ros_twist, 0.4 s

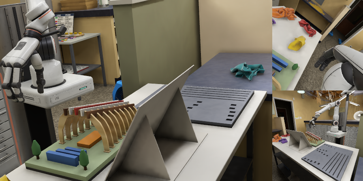R 404 -310 231, 0 -2 -100, 18 -98 2, 80, tips 21 16 177, 34 116 178, 9 117 178, -14 57 94, -30 56 84. Base. Camera 1469 -928 575, -64 71 -31, 76 64 -10

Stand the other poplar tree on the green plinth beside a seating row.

finished: true
